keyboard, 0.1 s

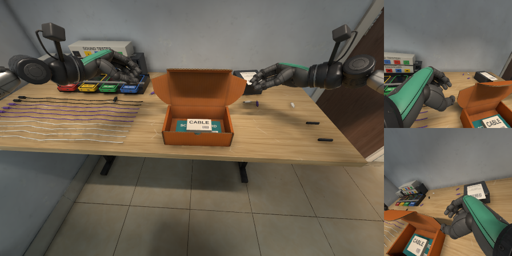R 208 242 441, -86 50 0, 1 2 100, 23, tips 15 28 124, 21 66 125, 4 66 125, -13 66 122, -27 68 109. L -173 210 435, 76 62 22, 5 28 -96, 23, tips 15 -28 124, 21 -66 125, 4 -66 126, -13 -66 122, -27 -68 110. Base. Head 0 31. Camera 1196, 0 71 71, 100 0 0

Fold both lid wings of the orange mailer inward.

L> a2 f9 w8 k5 e2 l3 x1
